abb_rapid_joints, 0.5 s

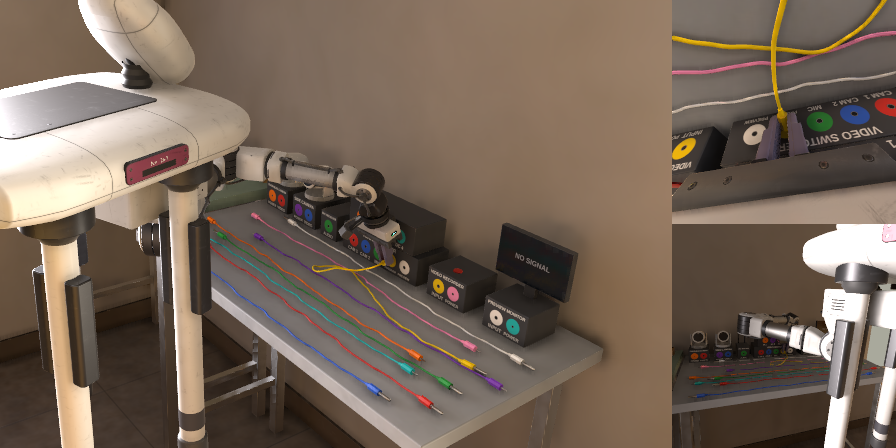R joints -28 94 92 106 -75 -77 -61, 762 -231 897, 34 -11 -93, 34 94 1, 12. Torso joints 614. Base. Camera -817 -965 1729, 80 45 -40, 51 -86 6
MoveAbsJ [-28.1,94.2,91.7,105.8,-74.9,-76.7,-60.5], vmax, fine, tool0;
g_MoveTo 11.6;
Set_torso [614.2];
Set_base [0.0,0.0,0.0];

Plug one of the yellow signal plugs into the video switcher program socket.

MoveAbsJ [-28.3,94.1,91.7,106.1,-74.6,-76.5,-60.7], vmax, fine, tool0;
g_MoveTo 25.6;
